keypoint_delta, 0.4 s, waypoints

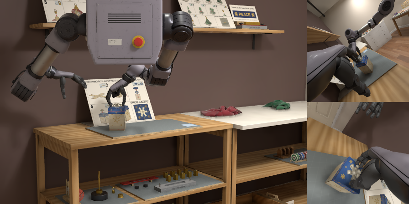R -198 291 2380, 0 99 14, -100 0 -1, 49, tips 15 14 124, 23 79 126, 5 77 125, -12 43 56, -28 40 51. L -402 211 2245, 38 91 17, -82 42 -38, 96, tips 15 12 123, 26 -106 124, 5 -106 125, -16 -106 122, -40 -101 104. Base. Camera 443, 0 12 99, 100 0 0

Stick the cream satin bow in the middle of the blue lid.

R500500500505500500496500500t501498500i500502500m500502500r500500500l500500500 Lt500501500i500499500m500500500r500500500l500499499
